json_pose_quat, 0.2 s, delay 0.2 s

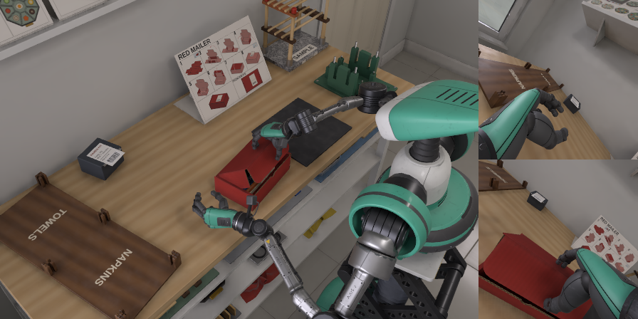R 517 -23 151, 10 0 -99, 99 -2 10, 72, tips 15 4 125, 24 91 125, 6 92 125, -10 40 63, -21 40 57. L 562 266 171, 80 -57 -17, -58 -81 -1, 30, tips 15 -24 124, 24 -69 126, 6 -69 125, -10 -40 66, -21 -39 60. Base. Camera -58 1030 1330, 38 -59 -71, -84 -55 0
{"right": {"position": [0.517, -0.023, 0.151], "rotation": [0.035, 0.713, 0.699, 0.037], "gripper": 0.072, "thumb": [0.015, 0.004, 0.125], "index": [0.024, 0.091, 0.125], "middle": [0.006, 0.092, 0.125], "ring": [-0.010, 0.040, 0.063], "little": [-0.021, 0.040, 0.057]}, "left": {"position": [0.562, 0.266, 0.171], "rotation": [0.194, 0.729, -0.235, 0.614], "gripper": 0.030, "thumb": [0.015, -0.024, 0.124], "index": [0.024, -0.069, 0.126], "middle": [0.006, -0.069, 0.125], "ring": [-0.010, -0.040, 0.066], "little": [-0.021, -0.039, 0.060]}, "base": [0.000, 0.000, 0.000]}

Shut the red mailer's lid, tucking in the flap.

{"right": {"position": [0.520, -0.022, 0.134], "rotation": [0.124, 0.703, 0.690, 0.122], "gripper": 0.050, "thumb": [0.015, 0.011, 0.125], "index": [0.024, 0.085, 0.125], "middle": [0.006, 0.087, 0.125], "ring": [-0.010, 0.041, 0.061], "little": [-0.021, 0.041, 0.055]}, "left": {"position": [0.562, 0.266, 0.170], "gripper": 0.031, "index": [0.024, -0.069, 0.125], "middle": [0.006, -0.070, 0.125]}}
